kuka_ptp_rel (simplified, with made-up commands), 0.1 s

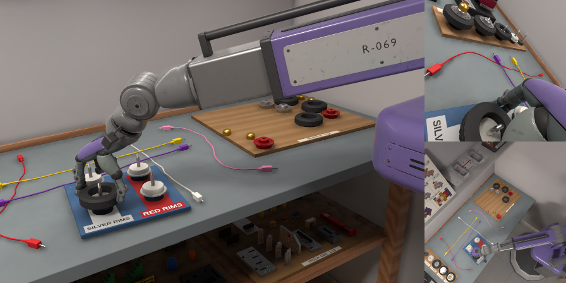R joints -44 76 100 -11 -40 18, 543 462 51, 0 0 -100, 85 52 0, 77, tips 16 2 122, 24 95 122, 6 93 123, -8 29 64, -17 31 56. Torso joints 714. Base. Camera -196 693 447, 77 -52 -37, -57 -82 -3

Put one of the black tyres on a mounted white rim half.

PTP_REL {A1 -0.01, A2 -0.06, A3 0.0, A4 -0.03, A5 0.06, A6 0.04}
GRIP(79.4)
SET_middle({middle_x 0.0, middle_y 1.0, middle_z 0.0})
